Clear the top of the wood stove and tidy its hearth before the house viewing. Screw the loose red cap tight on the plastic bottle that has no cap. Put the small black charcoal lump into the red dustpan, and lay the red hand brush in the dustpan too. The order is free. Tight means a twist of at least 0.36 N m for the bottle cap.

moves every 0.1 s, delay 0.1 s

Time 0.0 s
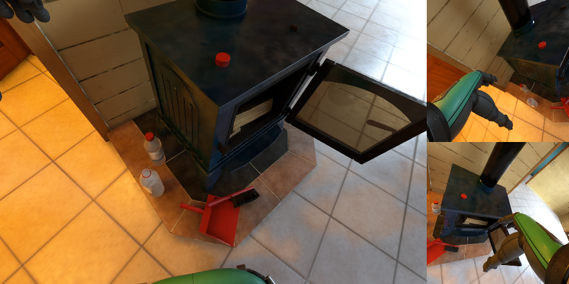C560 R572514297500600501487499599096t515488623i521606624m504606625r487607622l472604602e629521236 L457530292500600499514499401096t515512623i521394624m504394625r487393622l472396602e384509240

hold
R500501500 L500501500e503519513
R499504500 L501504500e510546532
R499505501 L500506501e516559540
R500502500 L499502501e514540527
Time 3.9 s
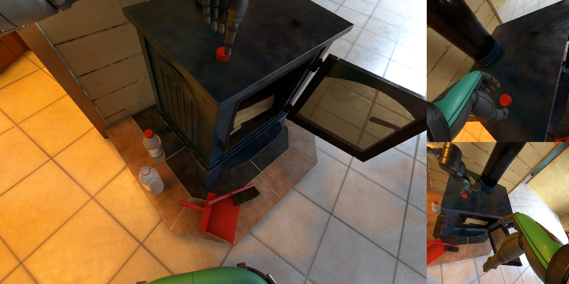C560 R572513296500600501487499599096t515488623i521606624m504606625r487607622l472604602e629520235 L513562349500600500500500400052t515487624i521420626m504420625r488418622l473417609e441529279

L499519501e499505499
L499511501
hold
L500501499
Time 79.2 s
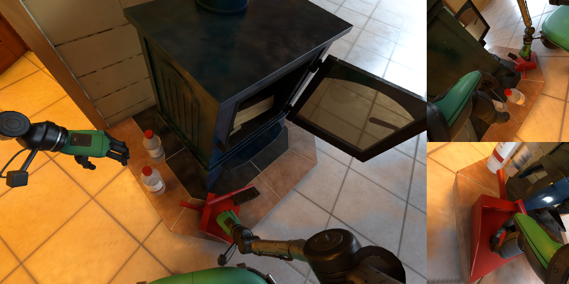C560 R531724274506600504441500581008t515529625i516560625m507545565r490542558l479542552e565595243 L436632304500600499402500478069t515496624i521411625m504411625r488410622l474412609e386561227

R501500499t500511497i501491497
Rm500500499r500501499l500500499
hold
hold
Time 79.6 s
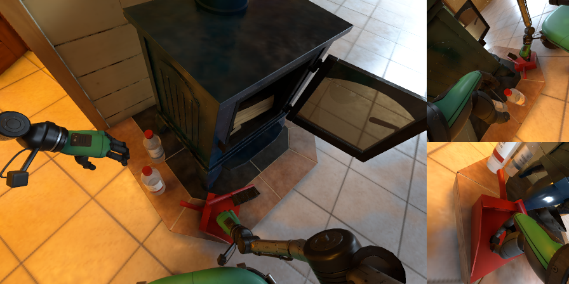C560 R531723274506600504442500581008t515529625i516560625m507545564r490543557l478542552e565595243 L436632304500600499402500478069t515496624i521411625m504411625r488410622l474412609e386561226

R500500500
hold
Rt501506499i501495499
R500499499t500501500i500499500
Rt500499500i500501500
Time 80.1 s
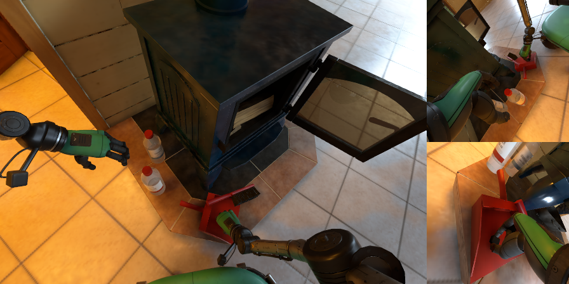C560 R531723274506600504442500581008t515529625i516560625m507545564r490543557l478542551e565595243 L436632304500600499402500478069t515496624i521411625m504411625r488410622l474412609e386561227

R500499500t500499500i500501500
R500498500t500498500i500502500
R500497500t500497500i499503500
R500497500t500493500i499509500m500499503r500498502l500499502
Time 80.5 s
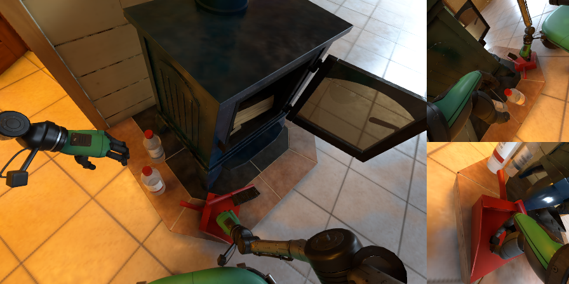C560 R531723274506600504441500581011t515527625i516562626m507545564r490543557l478542551e566595244 L436632304500600499402500478069t515496624i521411625m504411625r488410622l474412609e386561227

Rt500495500m500499505r500498504l500499503
Rm500499504r500499503l500499503
Rm499500507r500499506l501497503
Rt500500499i500501500l501498503
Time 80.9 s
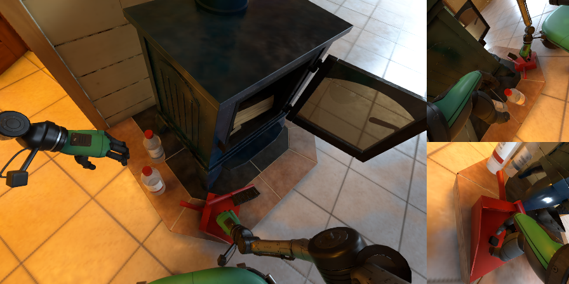C560 R531722274506600504442500581020t515522625i515570626m507544568r490541560l478540554e567594244 L436632304500600499402500478069t515496624i521411625m504411625r488410622l474412609e386561227

R500498500t500501500r500499505l501499503
R500489500t500500499i500501500m500500502r500500502
R500477500500501501500l500500502
R500463502501504501500t500499500m500500501r500500501
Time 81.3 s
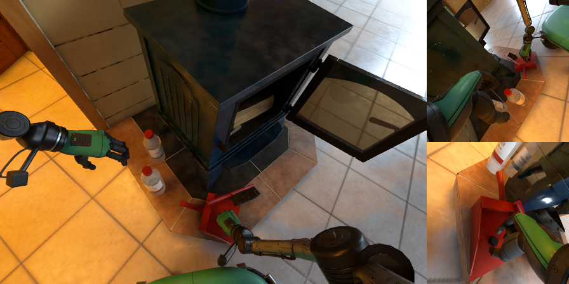C560 R531721274506600504442500581020t515522625i515572626m506543573r490540565l479539558e570594245 L436632304500600499402500478069t515496624i521411625m504411625r488410622l474412609e386561227

R500455505500507500500l500500501e543477517
R500462522500509499500l500501501e527480519
R499477540500510499500e507487519
R498491549500509500500e494495516
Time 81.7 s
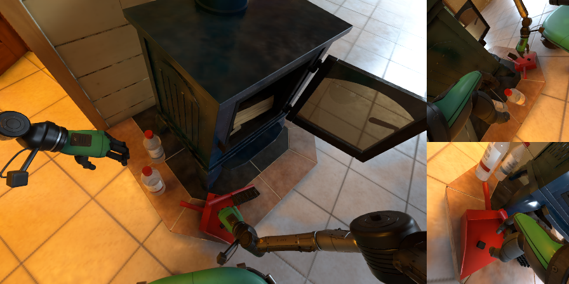C560 R531706277507600504449500586022t515521625i515572626m506543574r490540566l479539559e585586252 L436632304500600499402500478069t515496624i521411625m504411625r488410622l474412609e386561227

R499496548500507500500e488497514
R499498540500506500500e486498511
R499499534501505500500e486499509
R499502524501504500500
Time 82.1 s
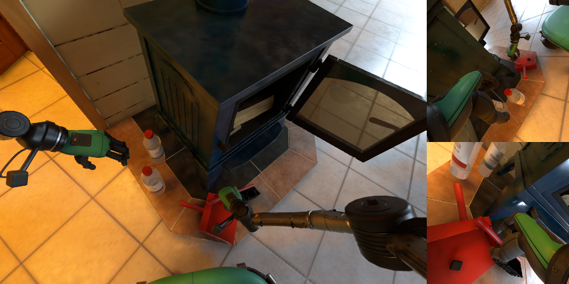C560 R531703296507600503458500591022t515521625i515572626m506543574r490540566l478539560e581584257 L436632304500600499402500478069t515496624i521411625m504411625r488410622l474412609e386561227

R500504516500504500500
R500502508
hold
R500500500
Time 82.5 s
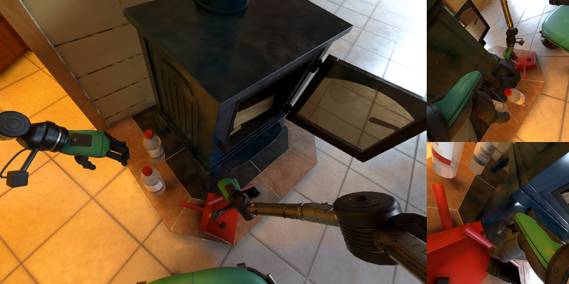C560 R531704303507600503463500593022t515521625i515572626m506543574r490540566l478539560e577585259 L436632304500600499402500478069t515496624i521411625m504411625r488410622l474412609e386561227

hold
hold
R499504495
R498509491
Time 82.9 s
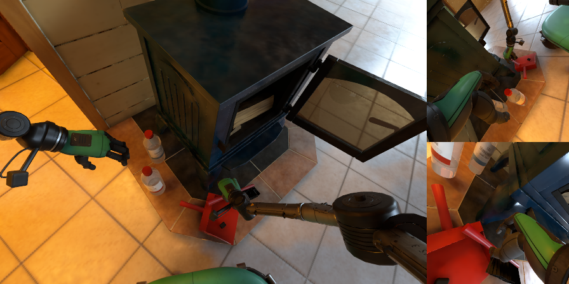C560 R531704303508600503463500593022t515521625i515572626m506543574r490540566l478539560e577585259 L436632304500600499402500478069t515496624i521411625m504411625r488410622l474412609e386561227

R499514492
R500514497
R501514499
R501511500
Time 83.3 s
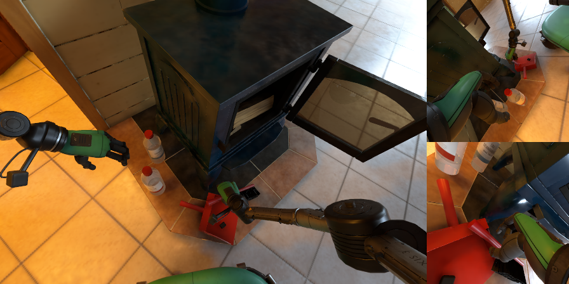C560 R530709301508600503463500593022t515521625i515572626m506543574r490540566l478539560e573588256 L436632304500600499402500478069t515496624i521411625m504411625r488410622l474412609e386561227

R501506500
hold
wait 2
R500500501t500506500i500493500
hold
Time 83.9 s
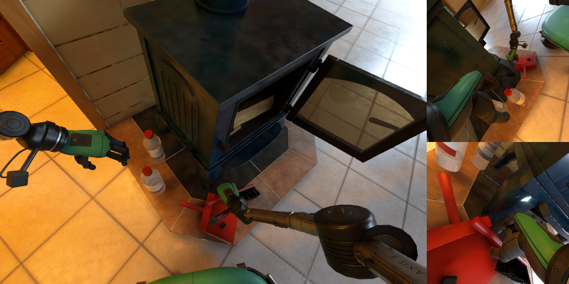C560 R531712301508600503463500593022t515521625i515572626m506543574r490540566l478539560e569590254 L436632304500600499402500478069t515496624i521411625m504411625r488410622l474412609e386561227

R499499501500501499500t500506500i500493500
Rt500505500i500493500
Rt500505500i500493500
Rt500505500i501493500
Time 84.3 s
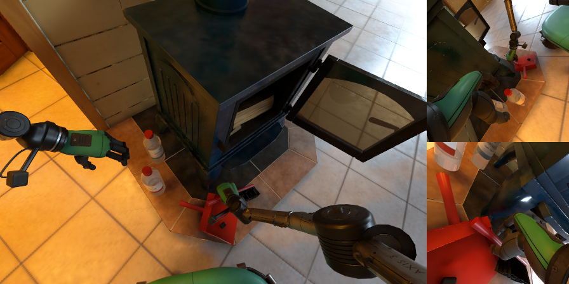C560 R531712301508600503464500593011t515528625i515564626m506543574r490540566l478539560e568590254 L436632304500600499402500478069t515496624i521411625m504411625r488410622l474412609e386561227

Rt500502500i501493500
R500500500t501514496i502485495m500500499r500500499l501500499
Rt503527489i505473487m500500497r500500497l501500497
Rt505538481i508465479
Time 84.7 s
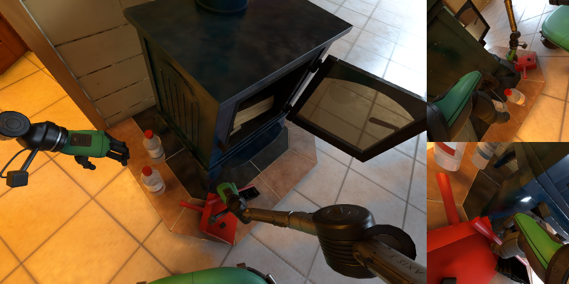C560 R531712301508600503464500593006t515530625i515559627m506543574r490540566l479539559e568590254 L436632304500600499402500478069t515496624i521411625m504411625r488410622l474412609e386561227

Rt505537482m500500497r500500497l501500497
Rt505537482i508465480m500500497r500500497l501500498
Rt505536483m500500497r500500497l500500498
Rm500500497r500500497l500500498
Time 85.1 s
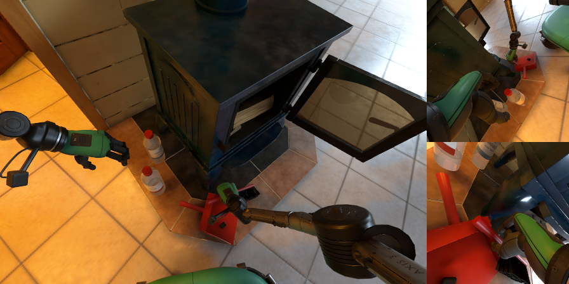C560 R531712301509600503464500593003t515533624i516558625m506544570r490540562l479539556e568590254 L436632304500600499402500478069t515496624i521411625m504411625r488410622l474412609e386561227

hold
Rm500500497r500501497l500501498
hold
hold
R500491500500498501500m500500497r499501498l500501498
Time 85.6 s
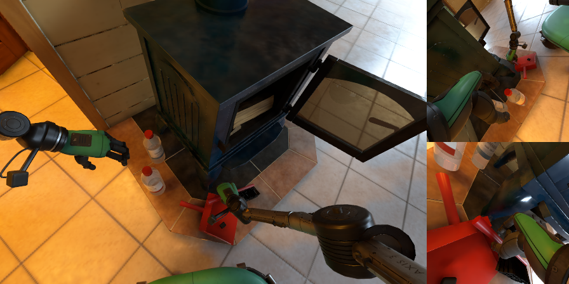C560 R531712301508600503464500593003t515533624i516558625m506544566r490541558l479540553e568590254 L436632304500600499402500478069t515496624i521411625m504411625r488410622l474412609e386561227

R500482500500496501500
R500474496500494500500e533483514
R498471488500491500500m500501499r500502499e533481513
R498476477500488500500i506474484l500501500e530484507
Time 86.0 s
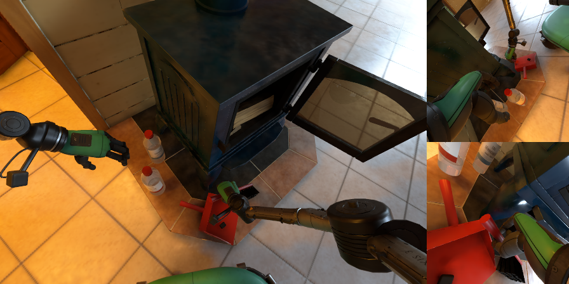C560 R530706301508600504460500592000t515540622i517549622m506544563r490541556l478541551e576586257 L436632304500600499402500478069t515496624i521411625m504411625r488410622l474412609e386561227

R496485467499486500500e523490500
R495493461499486500500e516496496
R494496461500486501500t505529485i506473484e512498495
R494497461500485501500i506473483
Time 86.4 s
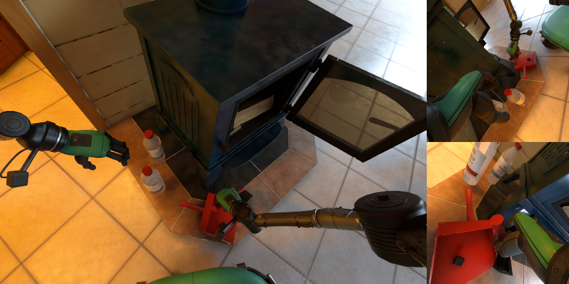C560 R528699289507600505444500583000t515540622i517549623m506545562r490543556l478542551e586582258 L436632304500600499402500478069t515496624i521411625m504411625r488410622l474412609e386561227

R493498462499484500500t505530484i506472483
R491500463499483500500
R489502466499481500500
R487504469500480501500t506531484i506472482
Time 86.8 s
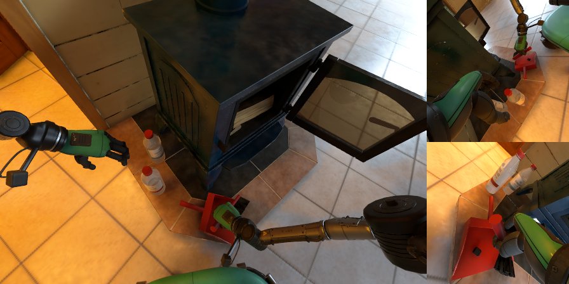C560 R525698274506600505427500569000t515540622i517548623m506545562r490543556l478542551e589581256 L436632304500600499402500478069t515496624i521411625m504411625r488410622l474412609e386561227

R486506474500480501500e491504501
R488511478499482500500
R489514483499485500500i506471482
R494518488499489500500
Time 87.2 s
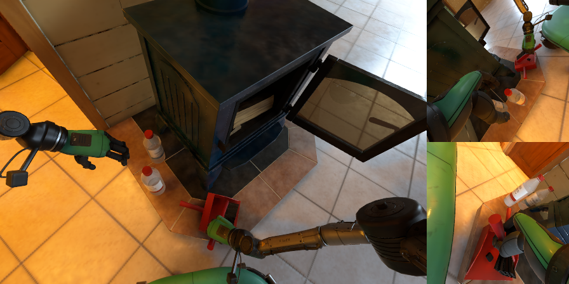C560 R520701263503600507412500547000t515540622i517548623m506545562r490543556l478542551e586583255 L436632304500600499402500478069t515496624i521411625m504411625r488410622l474412609e386561227

R496522486498492500500t505531484
R499523486498495500500t505532483
R500521485499497500500
R501515485
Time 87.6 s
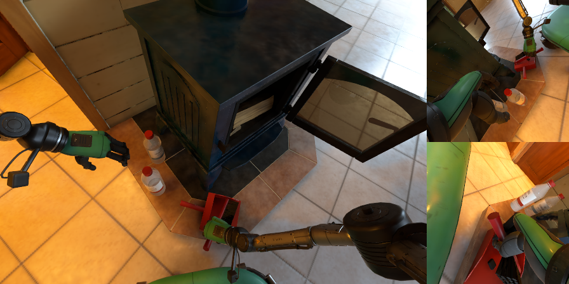C560 R518707264502600506407500537000t514539623i518547623m506546560r490543556l478542551e582587254 L436632304500600499402500478069t515496624i521411625m504411625r488410622l474412609e386561227

hold
R502507485
hold
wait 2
R501502493e498500502
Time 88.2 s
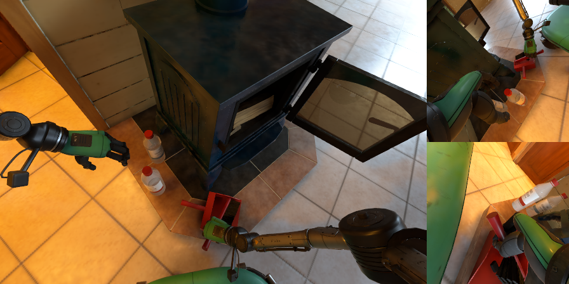C560 R517709264502600507407499536000t514539622i518547623m506546560r490543556l478542551e580588252 L436632304500600499402500478069t515496624i521411625m504411625r488410622l474412609e386561227

R499498500
R495497503500503500500
R492496504501508500500
R492496504501512500500
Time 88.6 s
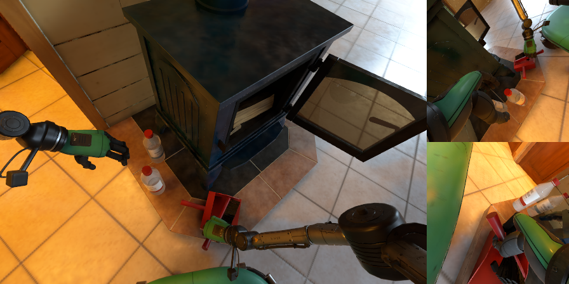C561 R517708264502600505407500537000t514539623i518547623m506546561r490543556l478542551e580587253 L436632303500600499402500478069t515496624i521411625m504411625r488410622l474412609e386560226

R494496503501513500500
R496497502500512500500t505530486i506474484
R498498502500510500500t504523491i504481490
R499499501500507500500
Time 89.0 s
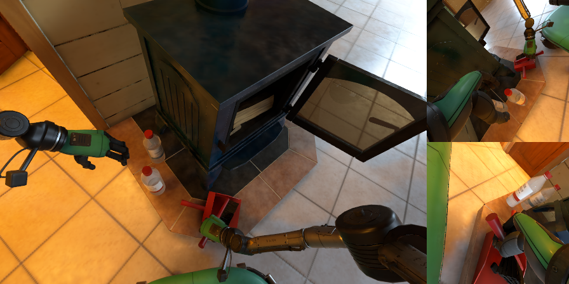C560 R514707265503600505414500552000t514539623i518547623m506546561r490543556l478542551e579588253 L436632304500600499402500478069t515496624i521411625m504411625r488410622l474412609e386561226

Rt504524490i504480489
Ri504479489
hold
hold
R501500500500502500500
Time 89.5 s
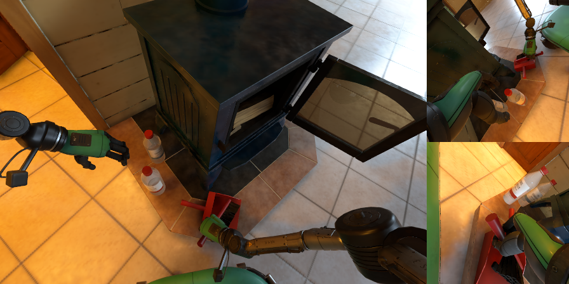C560 R514707266504600505418500557000t514539623i518548624m506545562r490543556l478542551e579588252 L436632304500600499402500478069t515496624i521411625m504411625r488410622l474412609e386561227

R503500501500505500500
R505501502500508500500
R505501504500509500500
R505501504500509500500
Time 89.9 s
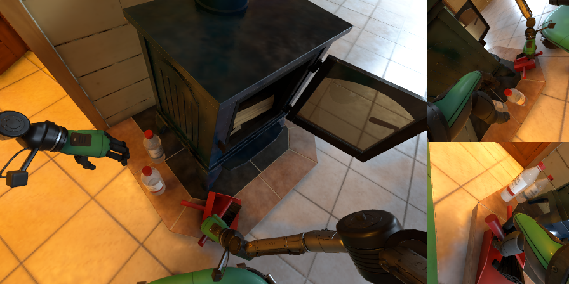C560 R516707266504600505422500563000t514539623i518548624m506545562r490543556l478542551e579589251 L436632304500600499402500478069t515496624i521411625m504411625r488410622l474412609e386561227

R504502504500507500500
R502504502500505500500
R500504502
hold
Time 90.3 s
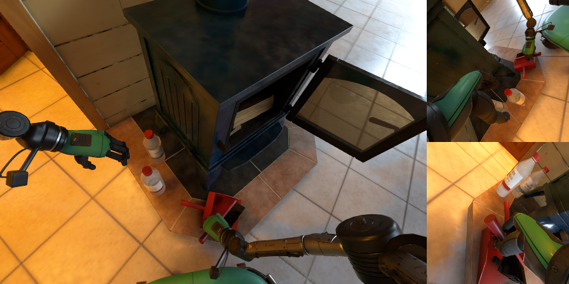C560 R517708268504600504428500570000t514539623i518548624m506545561r490543556l478542551e579589249 L436632304500600499402500478069t515496624i521411625m504411625r488410622l474412609e386561227

hold
hold
R500500503e497499505
R499499505500499500500
R499499505
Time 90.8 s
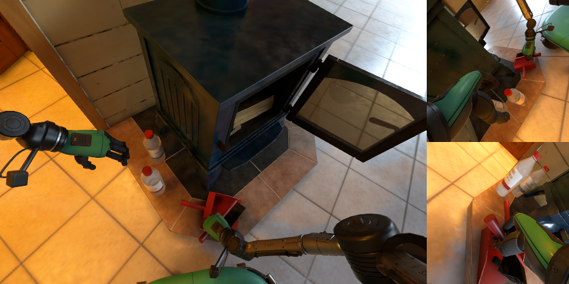C560 R517708269504600505428500570000t514539623i518548624m506545562r490543556l478542551e578590250 L436632304500600499402500478069t515496624i521411625m504411625r488410622l474412609e386561227

hold
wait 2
Rt502513495i502489495m500500501
Rt499500500i500499500m500500501
Rt500499500i500501500m500500501
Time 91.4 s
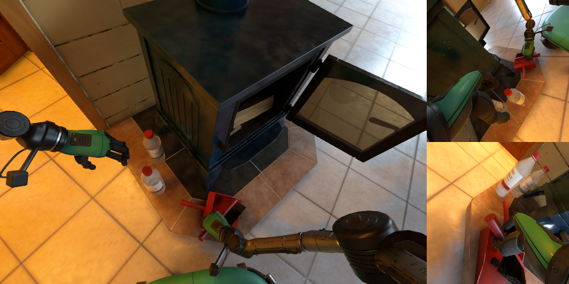C560 R517708269504600505428500569000t514539623i518548624m506545562r490543556l478542551e578589251 L436632304500600499402500478069t515496624i521411625m504411625r488410622l474412609e386561227

Rt500498500i498501500m500500499
Ri499502499m500500499
Rt500498500i499503500
Rt500492500i498511500m500500502r500498503l501498502
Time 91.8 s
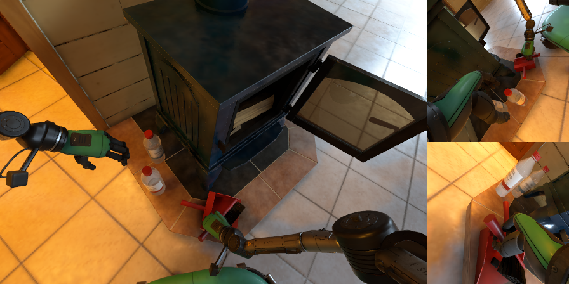C560 R517708269504600505428500569000t514536624i518550624m506546561r490543556l478542551e578589251 L436632304500600499402500478069t515496624i521411625m504411625r488410622l474412609e386561227

Rt501487500i498518501m500498507r500497504l500499503
Rt501489501i498518501m500498509r500498506l501498505
Ri499510501m500499505l500499503
Ri499502500m500500502
